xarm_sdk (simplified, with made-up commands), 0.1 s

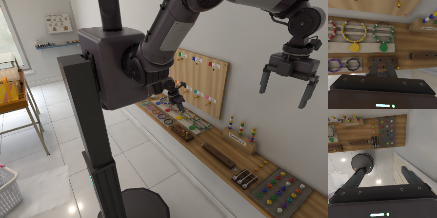R 371 -506 522, 0 0 -100, 0 -100 0, 110. L 459 67 161, 36 -18 -92, -10 -98 16, 21. Base. Camera -215 -731 793, 48 71 -51, 82 -57 -2
right.set_servo_cartesian([370.5, -505.7, 521.9, -179.9, 0.1, 0.0])
right.set_gripper_position(850)
left.set_servo_cartesian([459.2, 66.5, 161.2, 170.3, -21.8, -2.4])
left.set_gripper_position(164)
base.move(0.0, 0.0, 0.0)

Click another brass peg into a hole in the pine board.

right.set_servo_cartesian([370.3, -505.8, 521.9, -179.9, 0.2, 0.0])
left.set_servo_cartesian([439.4, 31.1, 130.2, 172.5, -12.2, -3.0])
base.move(-0.1, 0.0, 0.0)
